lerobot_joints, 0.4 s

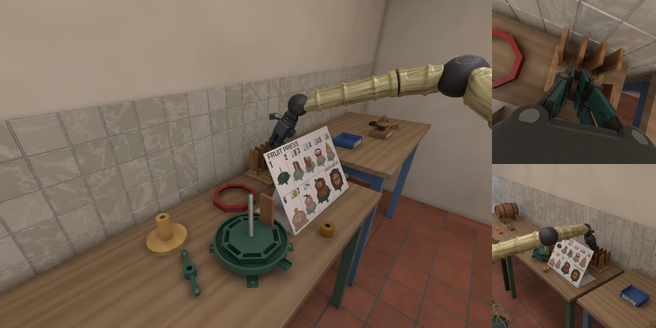R joints 118 38 50 80 102 47 27, 988 -285 175, 49 9 -87, 19 -98 1, 11. Torso joints 564. Base. Camera 301 409 575, 71 -54 -45, -62 -78 -2
{"j1.pos": 118.0, "j2.pos": 37.8, "j3.pos": 50.5, "j4.pos": 80.3, "j5.pos": 102.1, "j6.pos": 47.0, "j7.pos": 27.2, "grip.pos": 10, "t1.pos": 564.5, "forward.pos": 0.0, "left.pos": 0.0, "turn_left.pos": 0.0}

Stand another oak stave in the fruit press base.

{"j1.pos": 123.0, "j2.pos": 38.0, "j3.pos": 53.7, "j4.pos": 84.0, "j5.pos": 105.8, "j6.pos": 52.2, "j7.pos": 23.3, "grip.pos": 0, "t1.pos": 564.5, "forward.pos": 0.0, "left.pos": 0.0, "turn_left.pos": 0.0}
